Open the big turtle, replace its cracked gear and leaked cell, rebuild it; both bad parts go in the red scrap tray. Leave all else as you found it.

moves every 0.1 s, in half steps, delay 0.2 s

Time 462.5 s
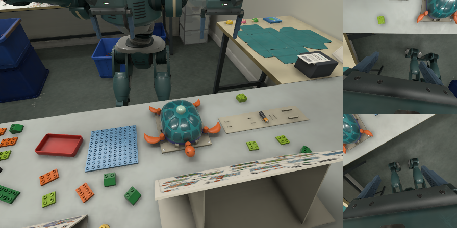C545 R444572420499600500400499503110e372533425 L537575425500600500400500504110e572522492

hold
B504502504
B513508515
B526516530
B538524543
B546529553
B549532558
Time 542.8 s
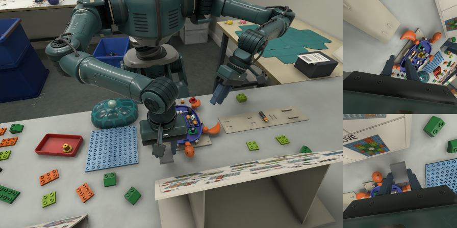C545 R487621325500600501402500482038e426563368 L533611375465591479428460444030e601566444

R501542498 L524492497521488470500
R500526500500500500514 L524492497521488470500
R500510500498500499508 L524490497520488472500
R500504500 L522492498519490474500
R500500500500500500500 L514494499513494484500
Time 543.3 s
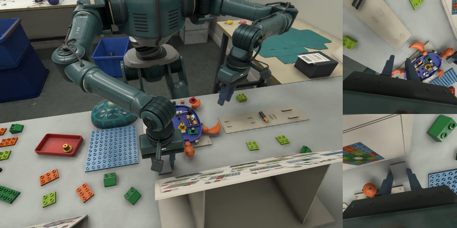C545 R487630325500600500402500481048e427567368 L540609374492600495428491431030e595561432

L504498500506498494500
hold
hold
hold
hold
R500494500 L522504501500484500525
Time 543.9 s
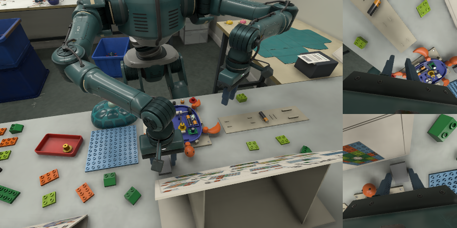C545 R487630325500600500402500481046e427567368 L541608374500600500429500429030e592559429

R500484500 L546510502500468500500
R501462503 L569512503500456500500
R505448507500504500509 L578514503498448499500
R515452522500522500500 L584514504498444499500e526500544
R528468538500542500500 L584516504500444500500e522500539
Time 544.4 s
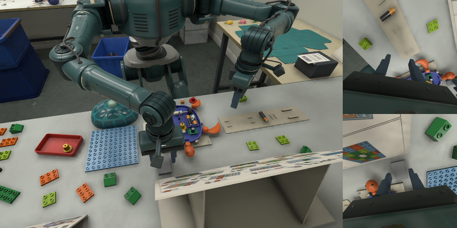C545 R488622326500600500401500484051e426564368 L556611374500600500458500409055e597560436

R533480548502554501500 L582516503500444500500e518500535
R537486554502558501500 L581516505501446498500
R539488558502560501500 L575516504500448500500
R538490557500562500500 L566520504500452500500
R539488555500562500500 L545526501498468499500
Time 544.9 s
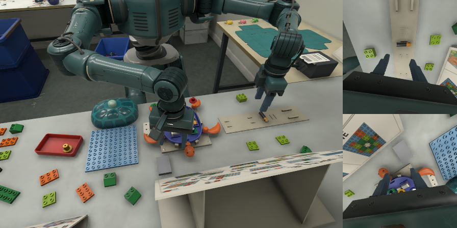C545 R497617339499600500406500535055e428562368 L577616375499600500507500400055e602561445

R540488556501560498500 L524532502499486497500
R540490556503560499500 L509528500
R538494557502560501500 L502518501
R538496557502562501500
R539498558500562500500 L500502500
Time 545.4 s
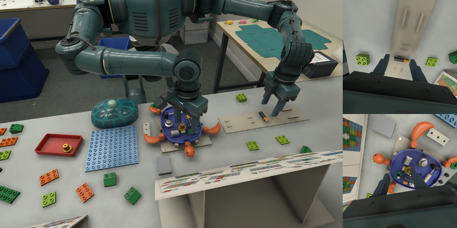C545 R506615352500600500434500575055e434562369 L582622375500600500518500402055e603563448

R539500555500560500500
R536506551500556500500
R524518536500540500500
R515528519500520500500
R505526507
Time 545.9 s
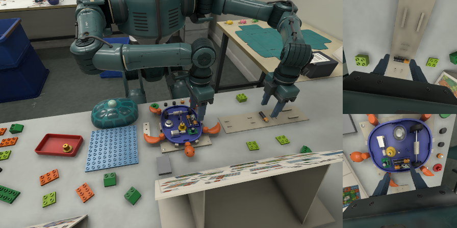C545 R516616366500600500479500598055e441563370 L582622375500600500518500402055e603563448

R501518503501502498500
hold
hold
hold
R503502499 L499516493
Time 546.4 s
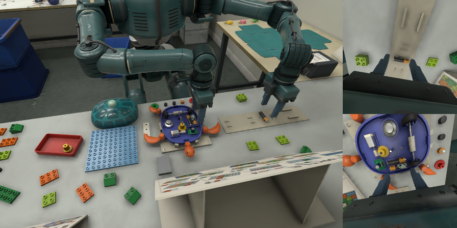C545 R516620367500600500482500598055e442565371 L582622375500600500518500402055e603563448

R504504497501500503500 L498528487499498502500
R503510499 L499528490
R500514500500500500500 L500518496500500500500
R500516500 L500512500
R500516500 L500508500500500500460
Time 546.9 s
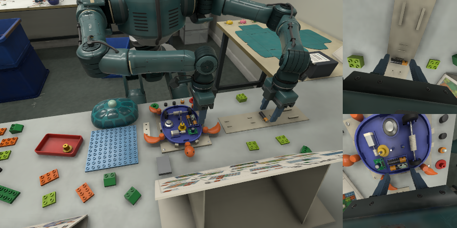C545 R517623367500600500482500598055e443566371 L582627373500600500518500402055e602565446

R500512500 L500504500500500500460
R500508500 L500502500500500500460
R500504500 L499502502500500500490
L499502502500500500490
L500502500500500500490
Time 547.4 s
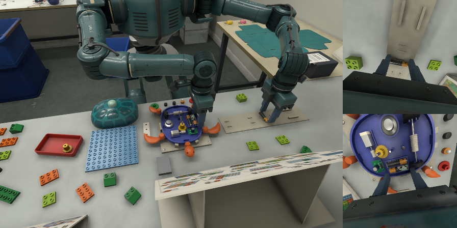C545 R517625366500600500482500598055e442568371 L582628373500600500518500402048e602566446

R500500500500500500460 L500502500
R500500500500500500460
R500500500500500500460
R500500500500500500490
R500500500500500500490
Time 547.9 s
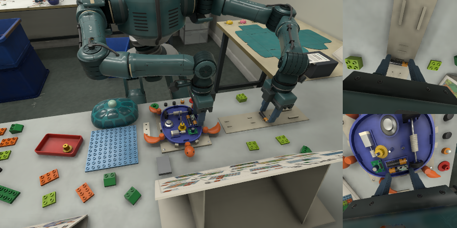C545 R517625367500600500482500598048e442568371 L582628373500600500518500402048e602566446

R500500500500500500490
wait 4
R500482500 L500496500
R498462499 L498486499
R488448498500496500500 L491470500
R472448494500490500500 L478458499e501478494
R444462490500482500500 L453464495
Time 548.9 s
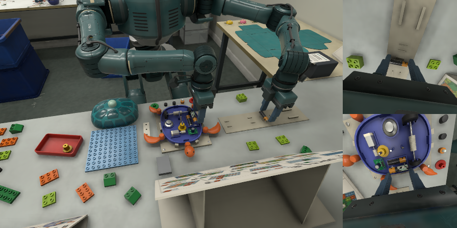C545 R516618366500600500481500598048e441564370 L581625373500600500518500402048e602565446

R418478488500474500500 L427476492
R399492484500470500500 L407482491
R391500482499468502500 L398482491
R390502482501466503500 L397482490
R390504482502464501500 L395484489500502500500
